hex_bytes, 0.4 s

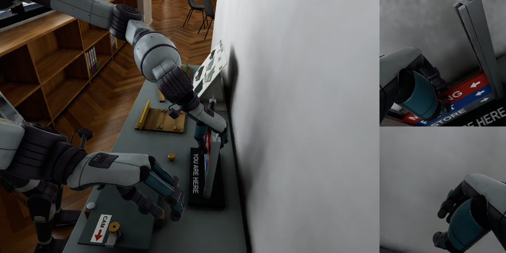R -20 388 274, 63 76 -17, 73 -65 -20, 29, tips 21 33 153, 30 83 154, 6 83 155. L 103 529 607, 4 100 -2, -100 4 2, 7, tips 22 -44 153, 30 -71 155, 5 -72 155. Base. Camera 663, 4 58 81, 100 -7 0

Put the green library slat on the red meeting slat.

800800800800800800C17800800800800800800800800800800800800800800800CD77FF86E80280078F8008007A0800800800800
